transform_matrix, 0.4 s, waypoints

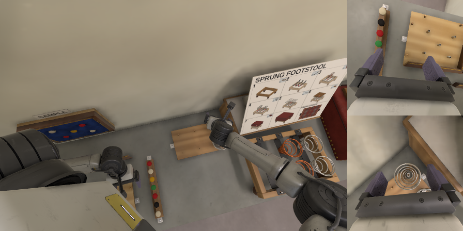R 529 41 147, 56 25 -79, 41 -91 0, 94. L 36 155 139, -33 -47 -82, -82 57 0, 94. Base. Camera 201 36 873, 26 23 -94, 66 -75 0
right matrix: 0.719 0.412 0.560 0.529 0.325 -0.911 0.252 0.041 0.615 0.001 -0.789 0.147; gripper: 0.094
left matrix: -0.472 -0.820 -0.325 0.036 -0.671 0.573 -0.470 0.155 0.572 -0.003 -0.821 0.139; gripper: 0.094
base: 0.000 0.000 0.000

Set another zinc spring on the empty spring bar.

right matrix: 0.719 0.412 0.560 0.527 0.326 -0.911 0.252 0.040 0.614 0.001 -0.789 0.098
left matrix: -0.472 -0.820 -0.325 0.036 -0.671 0.573 -0.470 0.155 0.572 -0.003 -0.820 0.139
